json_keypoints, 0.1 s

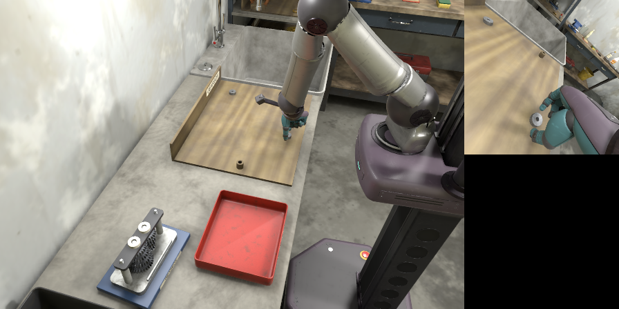R 348 -198 893, 0 0 -100, -18 -98 0, 24, tips 15 19 124, 15 73 125, 6 44 74, -10 40 66, -21 39 60. Base. Camera 357 810 1697, 13 -72 -68, -98 -20 1
{"arm": {"points": [347.8, -197.8, 1012.8, 351.7, -176.1, 892.8, 343.9, -219.6, 892.8], "thumb": [15.0, 19.5, 124.4], "index": [15.2, 73.5, 125.1], "middle": [6.1, 43.6, 74.0], "ring": [-9.9, 40.3, 66.3], "little": [-21.3, 39.2, 59.5]}, "base": [0.0, 0.0, 0.000]}

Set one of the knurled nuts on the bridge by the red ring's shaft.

{"arm": {"points": [347.7, -197.4, 1005.8, 351.6, -175.8, 885.7, 343.9, -219.2, 885.8], "thumb": [15.1, 18.8, 124.4], "index": [15.1, 73.7, 125.1], "middle": [6.5, 43.8, 73.9], "ring": [-9.9, 40.4, 66.5], "little": [-21.0, 39.1, 59.5]}, "base": [-0.2, 0.0, 0.000]}
